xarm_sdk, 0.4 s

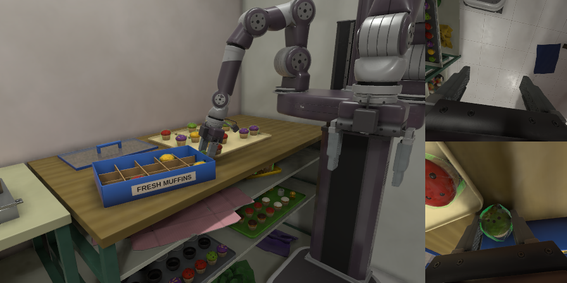R 330 -376 28, 24 -16 -96, 30 95 -9, 52. L 466 175 172, 0 0 -100, 0 100 0, 94. Base. Camera 967 282 358, -69 -67 -28, -69 72 -2
right.set_servo_cartesian([330.0, -376.3, 28.1, -174.7, 15.8, 164.1])
right.set_gripper_position(470)
left.set_servo_cartesian([466.1, 175.2, 172.5, 179.9, -0.1, 180.0])
left.set_gripper_position(850)
base.move(0.0, 0.0, 0.0)

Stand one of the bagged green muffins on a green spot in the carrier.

right.set_servo_cartesian([324.0, -373.1, 45.3, -175.3, 14.2, 165.5])
right.set_gripper_position(443)
left.set_servo_cartesian([466.1, 175.0, 172.4, 179.9, -0.1, 180.0])
base.move(0.3, 0.0, 0.0)
